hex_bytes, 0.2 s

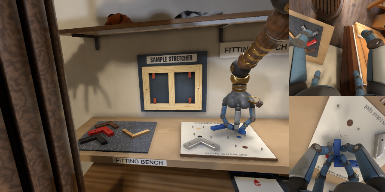R 416 402 845, -1 100 0, -91 0 42, 29, tips 0 -23 179, 26 2 179, 2 25 179, -24 -1 179. L -529 122 904, 0 100 0, -60 0 -80, 195, tips 0 110 179, 110 0 179, 0 -110 179, -110 0 179. Base. Camera 465, -2 25 97, 100 7 0

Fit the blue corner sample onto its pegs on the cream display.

7EA6548468078045E3EE88008008008008008008008008008008008008047FD7FF800800800000800800800800800800800800800800800800800800800
